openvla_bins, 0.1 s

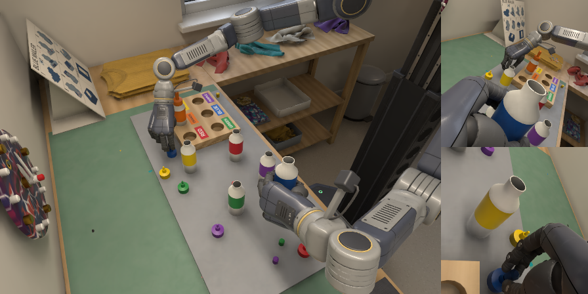R -162 -7 959, 0 70 71, -5 71 -70, 7, tips 14 34 124, 24 54 125, 6 56 124, -10 43 56, -22 42 51. L 136 71 627, 29 -23 93, 95 22 -24, 19, tips 15 -28 124, 24 -61 125, 6 -63 125, -10 -43 56, -22 -42 51. Base. Camera 731, -1 -70 -71

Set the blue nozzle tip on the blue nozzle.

128 128 128 128 128 128 31 128 128 128 128 128 128 128 129 128 128 128 128 128 128 128 128 128 128 128 128 128 10 128 128 128 128 128 128 128 128 128 128 128 128 128 128 128 128 128 128
